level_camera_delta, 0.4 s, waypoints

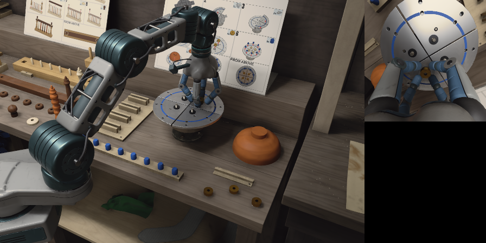R 58 654 1000, 0 100 0, 25 0 97, 32, tips 0 -26 157, 26 0 157, 0 25 157, -26 0 157. Base. Camera 786, 0 60 80, 100 0 0

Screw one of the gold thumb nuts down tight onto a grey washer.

R500499501500390500499t500501500i500500500m500499500r500500500 B500500500
